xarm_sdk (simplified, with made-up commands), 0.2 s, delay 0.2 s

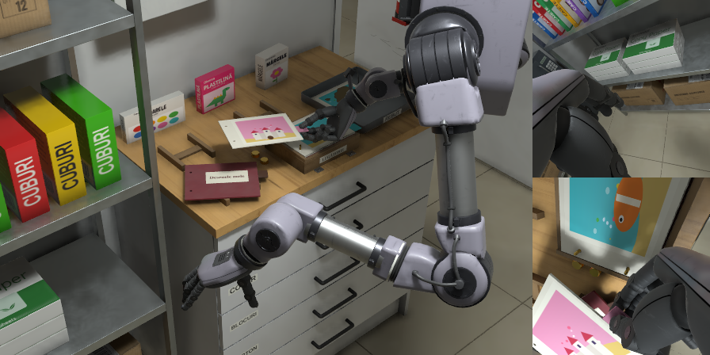R 353 -339 131, 88 46 -7, -2 -11 -99, 0, tips 16 45 121, 21 57 124, 5 54 123, -12 43 56, -28 40 51. L 381 348 179, 0 0 -100, -100 0 0, 96, tips 15 12 123, 26 -105 124, 5 -106 125, -16 -106 122, -40 -102 103. Base. Camera 66 1365 1239, 18 -79 -59, -98 -22 0
right.set_servo_cartesian([353.2, -339.1, 131.1, -93.8, -5.4, -62.0])
right.set_gripper_position(0)
right.move_thumb(15.7, 44.8, 121.0)
right.move_index(21.3, 56.7, 124.2)
right.move_middle(5.0, 54.5, 123.3)
right.move_ring(-11.8, 43.1, 55.9)
right.move_little(-27.8, 40.3, 50.7)
left.set_servo_cartesian([381.0, 347.8, 179.0, 179.9, -0.1, -90.0])
left.set_gripper_position(850)
left.move_thumb(15.0, 12.0, 123.1)
left.move_index(25.9, -105.4, 124.4)
left.move_middle(5.0, -106.2, 125.3)
left.move_ring(-16.1, -106.3, 121.7)
left.move_little(-39.7, -102.0, 103.2)
base.move(0.0, 0.0, 0.0)

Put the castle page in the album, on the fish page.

right.set_servo_cartesian([315.0, -414.3, 125.3, -97.3, -7.6, -52.0])
right.move_thumb(21.9, 81.1, 95.9)
right.move_index(19.3, 32.4, 111.6)
right.move_middle(5.0, 35.1, 110.7)
right.move_ring(-11.7, 42.7, 55.9)
right.move_little(-27.5, 39.9, 51.0)
left.set_servo_cartesian([381.2, 347.5, 179.0, 180.0, 0.0, -90.0])
base.move(0.1, 0.1, 0.0)
